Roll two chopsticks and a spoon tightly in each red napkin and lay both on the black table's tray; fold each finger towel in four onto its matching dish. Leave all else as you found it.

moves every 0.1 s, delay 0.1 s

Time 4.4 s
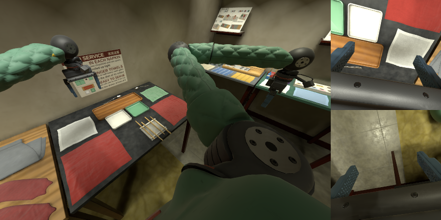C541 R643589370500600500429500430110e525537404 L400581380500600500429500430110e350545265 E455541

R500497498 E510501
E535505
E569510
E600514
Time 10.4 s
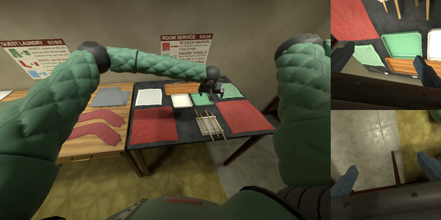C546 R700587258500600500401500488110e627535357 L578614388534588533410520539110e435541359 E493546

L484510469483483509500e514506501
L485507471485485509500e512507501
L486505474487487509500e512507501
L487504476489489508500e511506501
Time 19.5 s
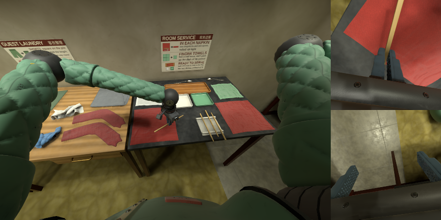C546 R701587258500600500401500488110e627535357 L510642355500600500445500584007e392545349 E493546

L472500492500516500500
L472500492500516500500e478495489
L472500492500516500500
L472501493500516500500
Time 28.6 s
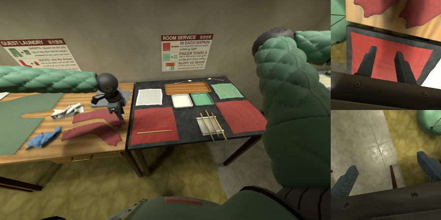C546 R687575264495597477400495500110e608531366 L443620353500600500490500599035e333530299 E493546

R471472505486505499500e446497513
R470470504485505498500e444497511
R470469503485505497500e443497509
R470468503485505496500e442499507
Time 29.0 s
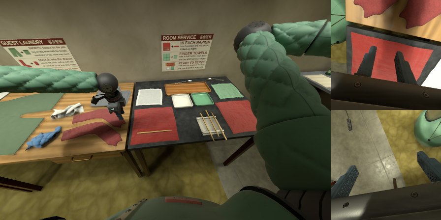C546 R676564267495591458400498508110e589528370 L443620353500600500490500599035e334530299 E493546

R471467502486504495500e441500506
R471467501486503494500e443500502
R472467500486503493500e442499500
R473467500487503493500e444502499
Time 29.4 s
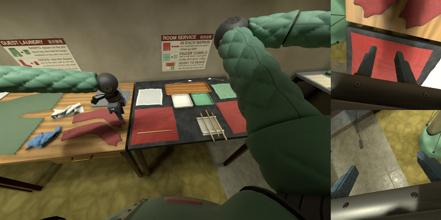C546 R664550268499581441401508513110e569525371 L443620353500600500490500599035e334530299 E493546

R474468499488502492500e448503496
R477470498488502492500e449505496
R479472498489501492500e451504494
R481474498491501493500e457503493
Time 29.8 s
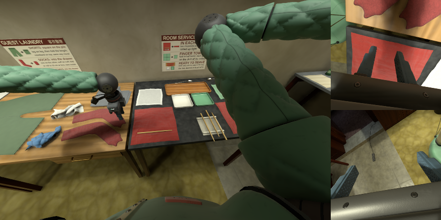C546 R653537268506569428403522513110e549523370 L443620353500600500490500599035e334530299 E493546

R483476498492500494500e461505493
R486478498493500494500e464505493
R488481498493500494500e467507493
R490485497495500495500e472507494
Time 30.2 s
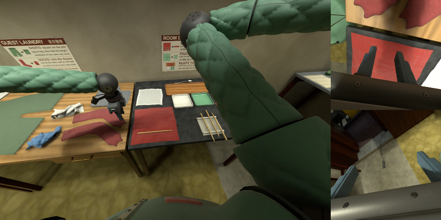C546 R646528268512560421406533510110e534521367 L443620353501600500490500599035e334530299 E493546

R492488498496500496500e476508495
R495491498497500497500e482507496
R498494498498500498500e486508498
R500497498e491508499
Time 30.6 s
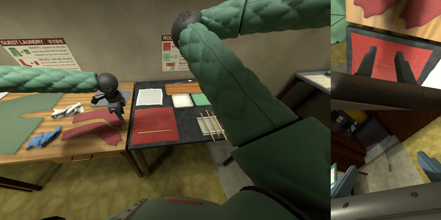C546 R643523267516555418408539508110e526521365 L444620353501600500490500599035e335530299 E493546

Re493509500
hold
hold
hold
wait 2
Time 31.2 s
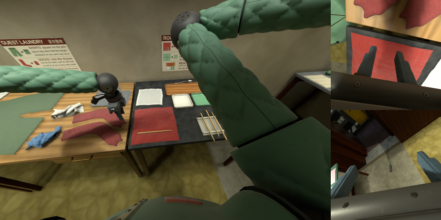C546 R642523267516554418408539508110e526521364 L443620353501600500490500599035e334530299 E493546

R503499498
hold
R503500498
hold
hold
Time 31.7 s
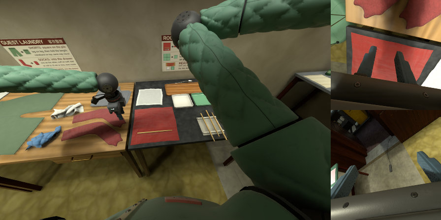C546 R643523267516554418408539508110e526521365 L443620353501600500490500599035e334530299 E493546

R504492498498499498500
R507484497496498496500e494509500
R510474496494496493500
R512466495493495491500
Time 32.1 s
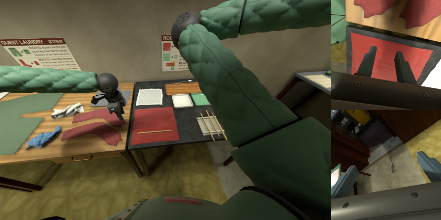C546 R644520267519551416409542505110e526521365 L443620353501600500490500599035e334530299 E493546

R513457497491494489500e497517503
R514452499489494488500e499519504
R513450504487494487500e498523504
R511449507486494487500e498527505
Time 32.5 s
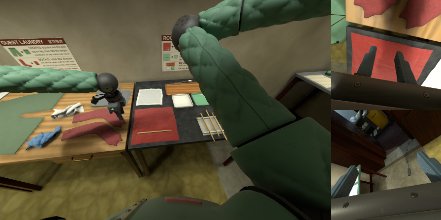C546 R648504266532538413416554493110e527524366 L443620353501600500490500599035e334530299 E493546

R507450511486494487500e497528504
R504449514486494488500e498531505
R501449516486494488500e499533505
R500448518485494488500e501533505
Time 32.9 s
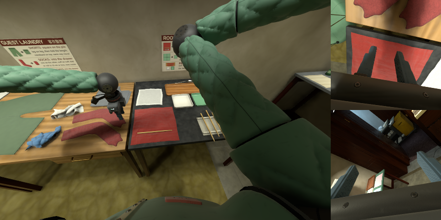C546 R651483270544514411429565475110e528531367 L443620353501600500490500599035e334530299 E493546

R496450521485494488500e500531503
R492451524485495488500
R489452526485495489500
R488452528484495489500
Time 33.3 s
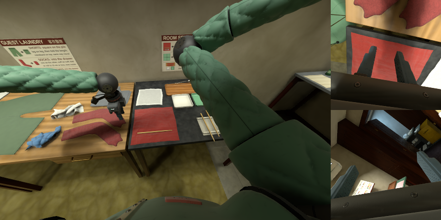C546 R649463279551488415443569456110e529540369 L443620353501600501490500599035e334530299 E493546

R485455530484496489500
R482458533484496489500e504537502
R479459535484496489500e503534501 Le503499504
R477461535485496490500
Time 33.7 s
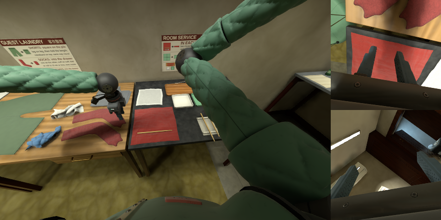C546 R642444292553462424457565437110e532550370 L443619353501600500490500599035e334530299 E493546

R475464536485497490500
R474470538485498490500
R472470541484498490500
R472472541485497490500
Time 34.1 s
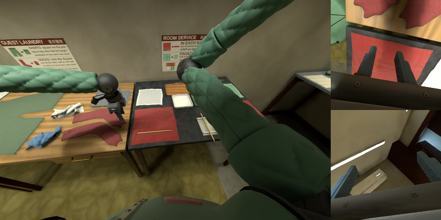C546 R631429308549440437468555423110e535561370 L444620353501600501490500599035e335529299 E493546

R470476541485497491500
R468480541486498491500
R467482542486499491500
R467483543485499491500
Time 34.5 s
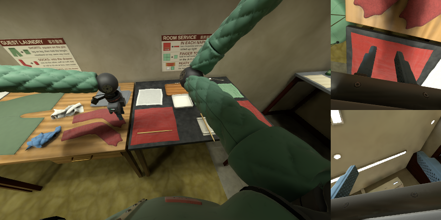C546 R618420326542422453478541412110e539571370 L443620352501600500490500599035e335529299 E493546

R467488544485498491500
R466492544486499491500
R466495543486499491500
R465496542486499492500
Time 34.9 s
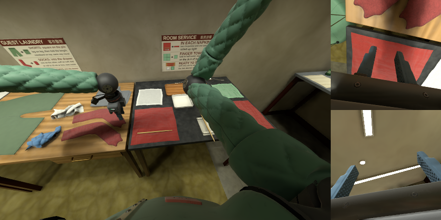C546 R603415344533410471484525405110e545580369 L444620352501600500490500599035e335529299 E493546

R462497541486499491500
R459497538487498490500
R457498535488498490500
R455499532488498489500
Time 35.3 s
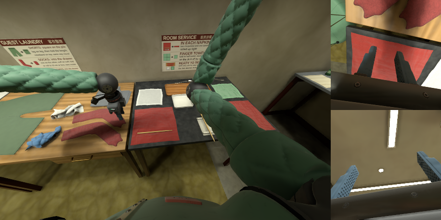C546 R587413362521403490487508401110e550588368 L443620352501600500490500599035e335529299 E493546

R452500528488498489500
R450501525488497488500e525513498
R448502522489497488500e527510499
R449503519490497488500e528507499
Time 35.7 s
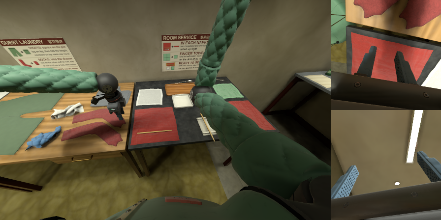C546 R567414374506400507491493401110e557592367 L444620352501600500490500599035e335529299 E493546

R449506517490497487500e525506499
R449510516490498487500e526505498
R448514517490498487500
R449514517490498487500
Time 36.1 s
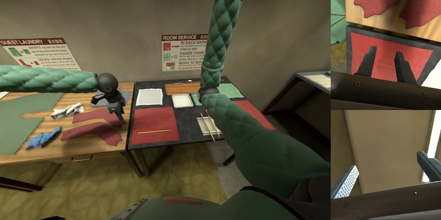C546 R545417383489403521492480402110e567593367 L444620352501600500490500599035e335529299 E493546

R452518516490498487500
R452522516490499488500
R452525516489499487500e522502498
R453525515490499487500e524497499
